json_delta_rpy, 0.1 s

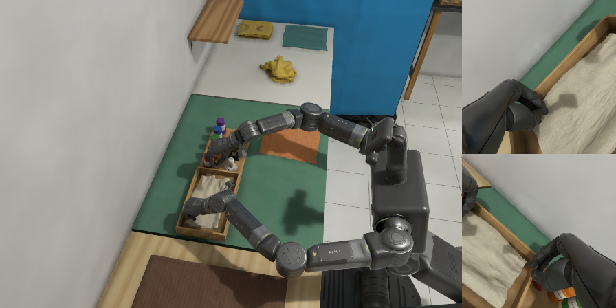R 741 -107 102, 17 1 -99, 98 14 16, 0, tips 15 40 123, 24 53 126, 6 53 125, -10 40 62, -21 39 56. L 776 116 28, 17 0 -99, -96 23 -16, 0, tips 16 -56 119, 24 -51 124, 5 -41 119, -10 -42 57, -22 -41 51. Base. Camera 431 1017 1327, 15 -69 -71, -98 -20 -1

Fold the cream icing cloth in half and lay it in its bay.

{"right": {"position": {"x": -4.3, "y": 0.3, "z": 6.5}, "grip": 0.54, "thumb": {"thumb_x": 0.1, "thumb_y": -7.1, "thumb_z": -0.3}, "index": {"index_x": -0.2, "index_y": 6.5, "index_z": -0.6}, "middle": {"middle_x": 0.3, "middle_y": 1.9, "middle_z": -0.6}, "little": {"little_x": -0.3, "little_y": 0.0, "little_z": 1.7}}, "left": {"position": {"x": -3.1, "y": 0.7, "z": 12.0}, "grip": 0.50, "thumb": {"thumb_x": 0.0, "thumb_y": 12.0, "thumb_z": -0.3}, "index": {"index_x": -1.2, "index_y": -7.7, "index_z": -0.9}, "middle": {"middle_x": -0.8, "middle_y": -7.0, "middle_z": -0.8}, "ring": {"ring_x": 0.1, "ring_y": 0.5, "ring_z": 1.4}, "little": {"little_x": 0.2, "little_y": 0.5, "little_z": 1.4}}}
